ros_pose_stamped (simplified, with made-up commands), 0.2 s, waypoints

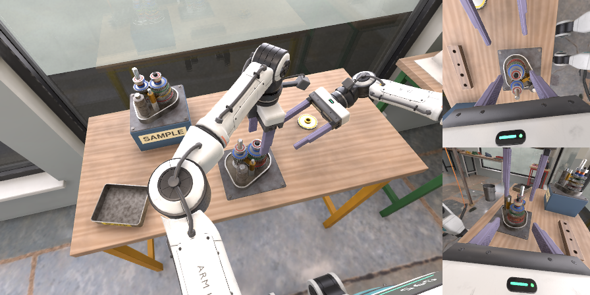R 570 -64 103, -12 91 -40, 99 13 0, 91. L 554 48 141, 0 0 -100, -100 -3 0, 75. Base. Camera 198 235 684, 55 -12 -83, -27 -96 -5
right_pose: {position: {x: 0.5702, y: -0.0637, z: 0.1033}, orientation: {x: -0.551, y: -0.629, z: -0.360, w: 0.413}}
right_gripper: {position: 0.0910}
left_pose: {position: {x: 0.5536, y: 0.0479, z: 0.1414}, orientation: {x: -0.718, y: 0.696, z: -0.001, w: 0.002}}
left_gripper: {position: 0.0754}
base: {forward: 0.0000, left: 0.0000, turn_left: 0.000}

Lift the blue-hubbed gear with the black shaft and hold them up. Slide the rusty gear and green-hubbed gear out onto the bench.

right_pose: {position: {x: 0.5641, y: -0.0308, z: 0.0890}, orientation: {x: -0.549, y: -0.624, z: -0.368, w: 0.417}}
left_pose: {position: {x: 0.5537, y: 0.0478, z: 0.1412}, orientation: {x: -0.718, y: 0.696, z: -0.001, w: 0.002}}
